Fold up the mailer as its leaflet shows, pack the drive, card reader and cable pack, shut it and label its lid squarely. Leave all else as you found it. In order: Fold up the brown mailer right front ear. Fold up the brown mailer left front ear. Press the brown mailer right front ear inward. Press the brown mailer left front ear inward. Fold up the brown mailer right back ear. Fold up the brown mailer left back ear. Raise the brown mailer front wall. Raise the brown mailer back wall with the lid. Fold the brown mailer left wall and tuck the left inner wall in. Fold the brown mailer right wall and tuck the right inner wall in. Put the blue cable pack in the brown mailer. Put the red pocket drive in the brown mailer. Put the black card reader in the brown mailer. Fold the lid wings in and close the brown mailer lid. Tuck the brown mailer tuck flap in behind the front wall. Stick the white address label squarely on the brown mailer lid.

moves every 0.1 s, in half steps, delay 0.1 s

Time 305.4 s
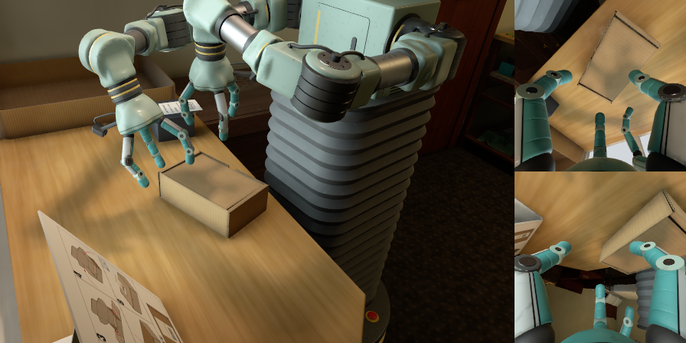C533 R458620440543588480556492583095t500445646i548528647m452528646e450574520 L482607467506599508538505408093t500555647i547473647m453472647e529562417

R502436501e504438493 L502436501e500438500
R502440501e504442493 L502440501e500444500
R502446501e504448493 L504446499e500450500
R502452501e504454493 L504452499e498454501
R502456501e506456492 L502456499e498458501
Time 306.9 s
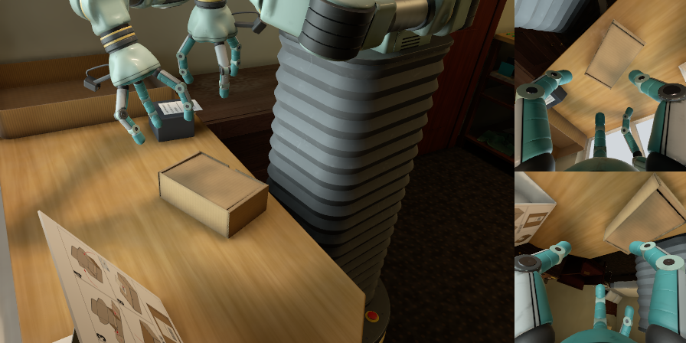C533 R458598440543588480556492583095t500445646i548528647m452528646e450551520 L481585467506599508538505408093t500555647i547473647m453472647e530539417

hold
B498500497
B490501486
B480504470
B469506454
R513490511 B461508442
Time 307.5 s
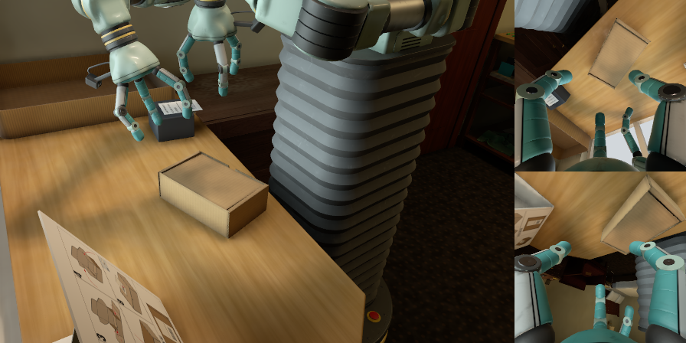C533 R457599448542588478560491579095t500445646i548528647m452528646e457551534 L482585474507599508533505406093t500555647i547473647m453472647e528539424

B456509435
L507494504500500500500 B454509432
L501498496 B456509434
B461508441
B468506452
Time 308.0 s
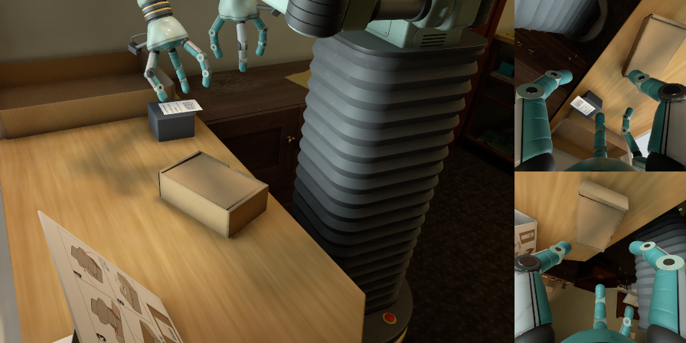C533 R465597489535588467578492562095t500445646i548528647m452528646e483551570 L496584508508600506509505401093t500555647i547473647m453472647e526539447

B478504466
B489502482
hold
hold
hold
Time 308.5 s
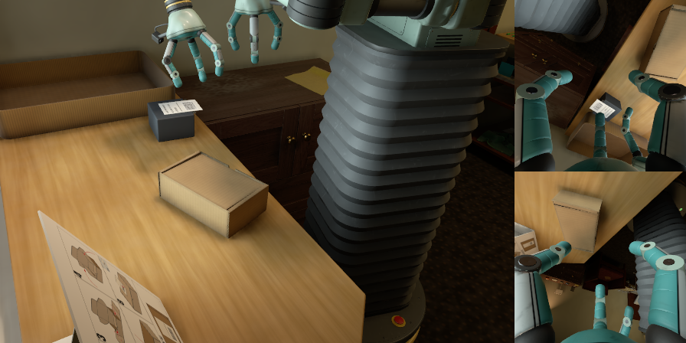C533 R469598501532588465583492555095t500445646i548528647m452528646e492551578 L501585517509599505500505400093t500555647i547473647m453472647e526539453

hold
hold
hold
hold
hold
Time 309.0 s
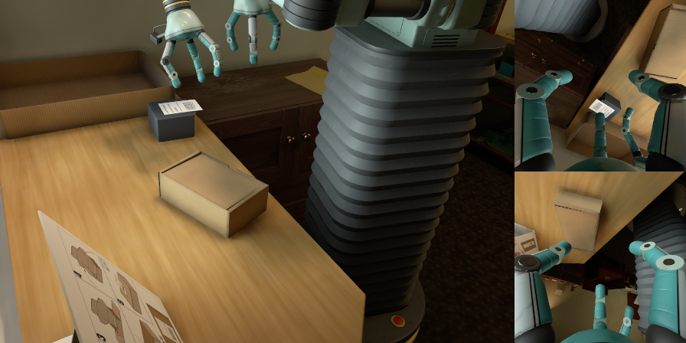C533 R469598501532588465583492556095t500445646i548528647m452528646e492551579 L501584518509599505501505400093t500555647i547473647m453472647e526539453

hold
hold
hold
hold
hold
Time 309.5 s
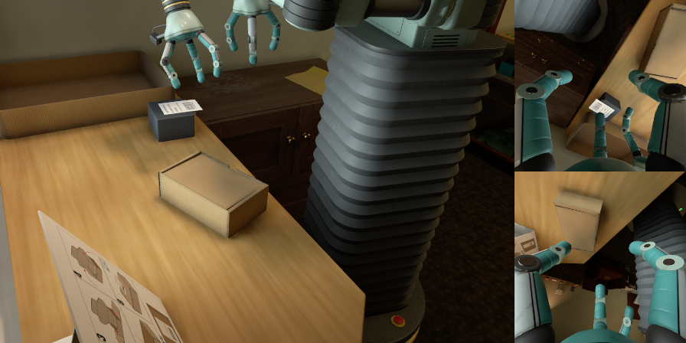C533 R468598501532588465583491556095t500445646i548528647m452528646e492551579 L501585517509599505501505400093t500555647i547473647m453472647e526539453

R504498501
R504500499498498501500 L502498499
R501504498495496503500
R501510496491494505500
R501514496488494507500e500512506
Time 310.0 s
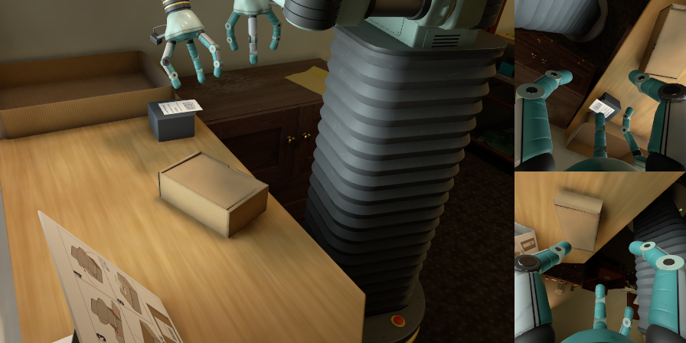C533 R468599500532588464582494557095t500445646i548528647m452528646e492552579 L501585517509599505501505400093t500555647i547473647m453472647e526539453

R502518493484492509500e501518510
R502522491480490511500e500516515
R501526489477488514500e501522518
R501528487473486515500e504530522
R503530487470486518500e506538530
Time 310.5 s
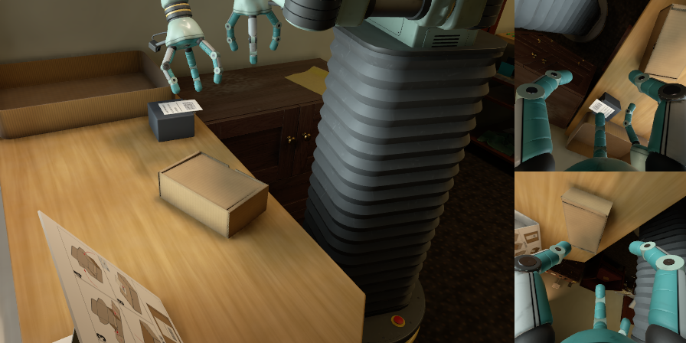C533 R468603499529585456578506562095t500445646i548528647m452528646e492556583 L501585517509599505501505400093t500555647i547473647m453472647e526539453

R504530484464486520500e505538534
R506530482462486520500e507538535
R506528482459488523500e508542539
R510524483457490524500e511546543
R510522485453492525500e515550548
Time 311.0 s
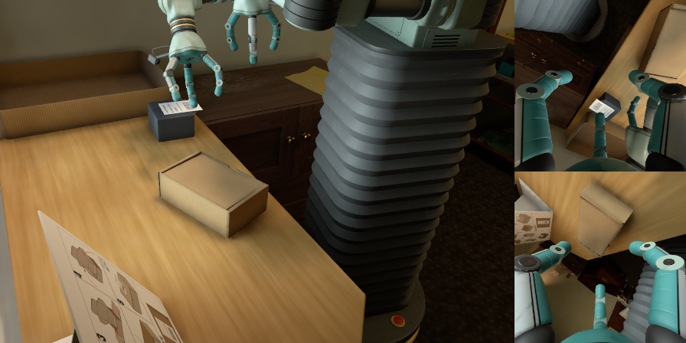C533 R468609495523575438569532565095t500445646i548528647m452528646e493563592 L501585517509599505501505400093t500555647i547473647m453472647e526539453

R511518487453496527500e518548551
R512514491451500527500e520552553
R511510495452504529500e521546554
R511506503452510529500e524546560
R509502510454514529500e529548561
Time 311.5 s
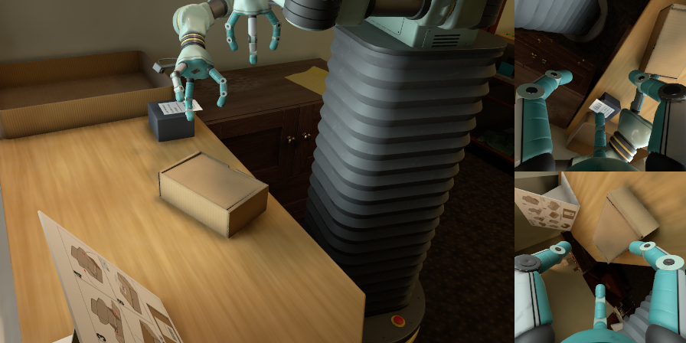C533 R469612492512555417559563550095t500445646i548528647m452528646e497572604 L501585517509599505501505400093t500555647i547473647m453472647e526539453

R507498519456520528500e533550562
R503496526460524527500e535548561
R502496537464530528500e537544562
R498498548468534527500e539542562
R497500557472538526500e544540563
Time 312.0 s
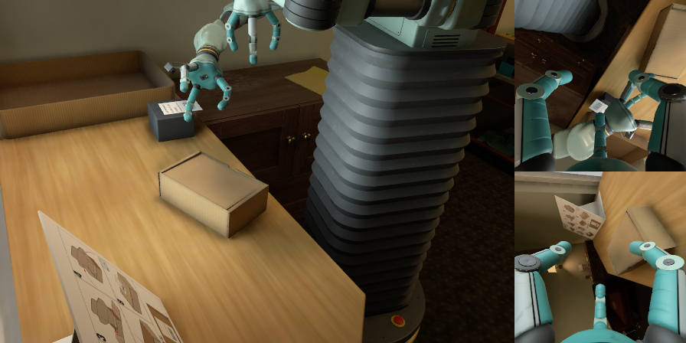C533 R469612496490530405550584522095t500445646i548528647m452528646e503580617 L501585517509599505501505400093t500555647i547473647m453472647e526539453

R495502568478542525500e545538560
R495504576483544523500
R497508582489546522500
R499512589495546520500
R500514593499546519500
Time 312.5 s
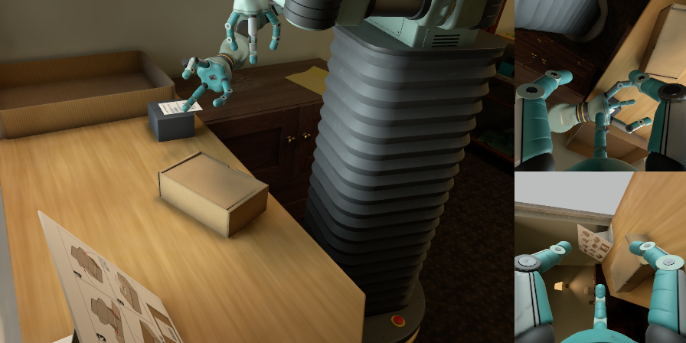C533 R466613511460514409538592497095t500445646i548528647m452528646e512585630 L501585518509599505501505400093t500555647i547473647m453472647e526539453

R502518599505546517500
R504520600510546516500
R508522601514544513500
R512522598516542512500
R515520595519538509500
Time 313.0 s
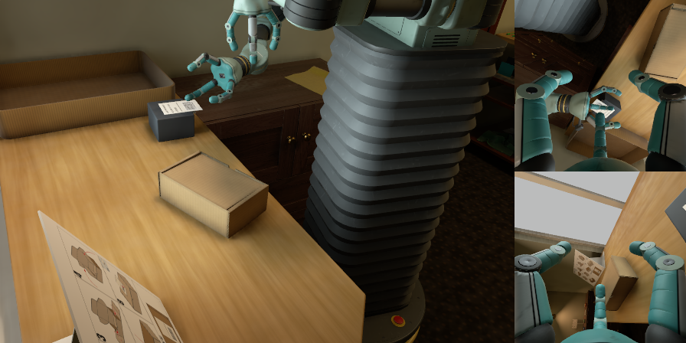C533 R466617531433512427526596492095t500445646i548528647m452528646e520587640 L501585518509599505501505400093t500555647i547473647m453472647e526539453

R518518590521536509500
R518516584520532507500
R521516577520528505500e524498527
R520514569519524503500e519494524
R520512561519522503500
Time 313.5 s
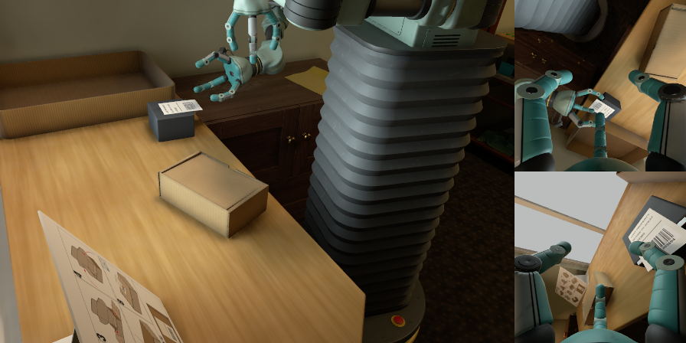C533 R468621549418517445520598500095t500445646i548528647m452528646e526587647 L501585518509599505501505400093t500555647i547473647m453472647e526539453

R518508551518518504500
R516506543515514502500
R513504532511510501500
R510502520
R507500511504504501500
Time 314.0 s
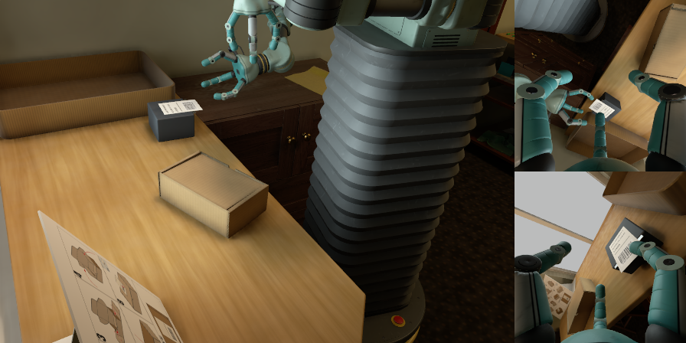C533 R471624559412521456519598508095t500445646i548528647m452528646e529587650 L501585518509599505501505400093t500555647i547473647m453472647e526539453

hold
hold
R502496499
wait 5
R501496498
hold
hold
hold
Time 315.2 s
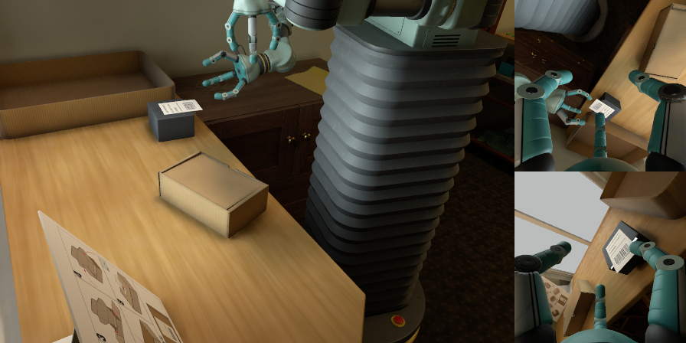C533 R471624560412521458519598509095t500445646i548528647m452528646e530587650 L501585518509599505501505400093t500555647i547473647m453472647e526539453

R502530499t500506500i496497499m505497500
R501564502500502500500t500512500i490494499m511494500
R501592504i490494500m511494500e507540473
R501596504500502500500t500511500i489494500m510494500e507542471
R501570504500502500500t500511500i490494500m510494500e504530476
